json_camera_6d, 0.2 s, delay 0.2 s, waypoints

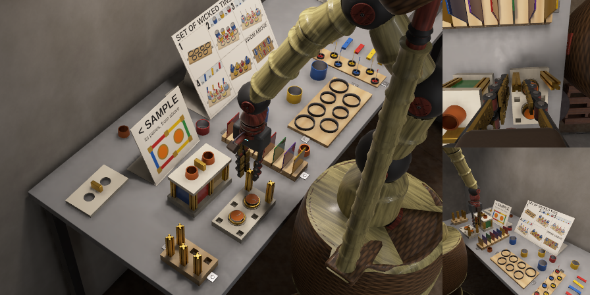R 79 66 1705, -1 68 74, 80 44 -40, 28. Base. Camera 1398, 2 -68 -74
{"arm": {"position": [0.079, 0.066, 1.705], "rotation": [0.598, -0.589, 0.544, 0.802, 0.443, -0.401], "gripper": 0.028}, "base": [0.000, 0.000, 0.000]}

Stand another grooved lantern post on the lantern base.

{"arm": {"position": [0.064, 0.041, 1.650], "rotation": [0.593, -0.593, 0.545, 0.805, 0.444, -0.393], "gripper": 0.028}, "base": [0.000, 0.001, 0.000]}
